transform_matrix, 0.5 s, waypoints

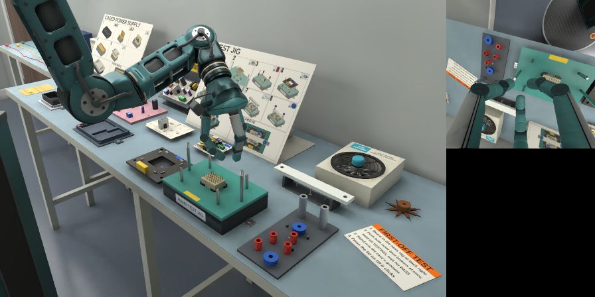R 414 103 166, 15 -19 -97, -46 85 -24, 27, tips 0 -21 153, 19 11 153, -20 11 152. Base. Camera 427 -644 567, -4 88 -46, 100 4 -1
matrix: -0.872 -0.465 0.151 0.414 -0.487 0.853 -0.186 0.103 -0.042 -0.236 -0.971 0.166; gripper: 0.027; thumb: 0.000 -0.021 0.153; index: 0.019 0.011 0.153; middle: -0.020 0.011 0.152
base: 0.000 0.000 0.000

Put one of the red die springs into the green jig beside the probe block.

matrix: -0.980 -0.195 0.030 0.485 -0.196 0.980 -0.042 0.022 -0.021 -0.047 -0.999 0.127; gripper: 0.025; index: 0.018 0.010 0.153; middle: -0.017 0.010 0.153
